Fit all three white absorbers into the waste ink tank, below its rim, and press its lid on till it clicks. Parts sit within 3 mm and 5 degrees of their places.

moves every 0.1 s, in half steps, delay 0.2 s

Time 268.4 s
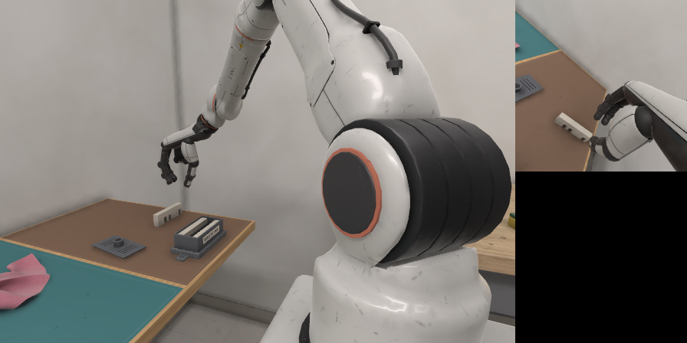C514 R441562473492599512407489536036t521538677i534595678m509595678r486557593l469555584e512456372

R485558508
R496548501500500500500
R499536496
R500524498
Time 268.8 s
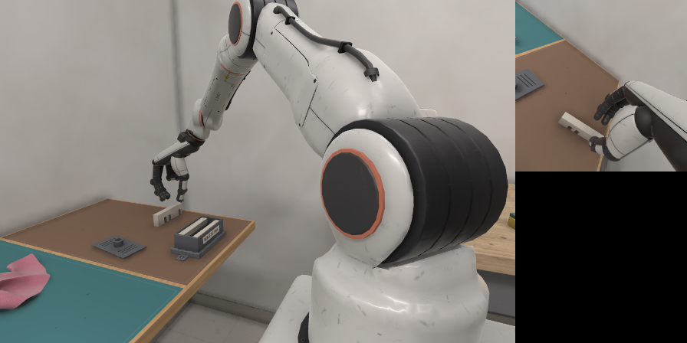C514 R434576477501600500407501537036t521538677i534595678m509595678r486557593l469555584e505471381

R500514498
R502508498
hold
hold
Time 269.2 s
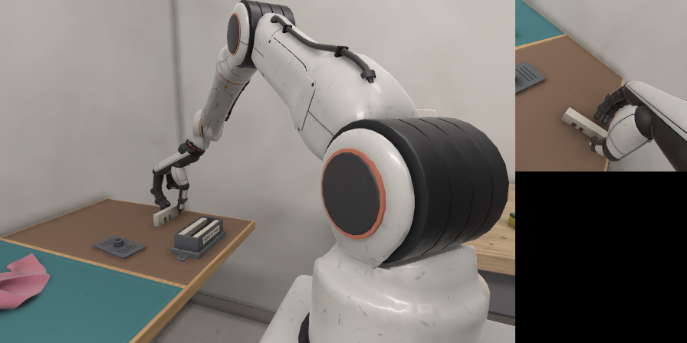C514 R434583476500600500407500537036t521538677i534595678m509595678r486557593l469555584e504473383

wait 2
R499498496t500504500i500497500m500497500
R499500494t500506500i500495500m500495500
Ri500495500m500495500
Rt500505500i500495500m500495500
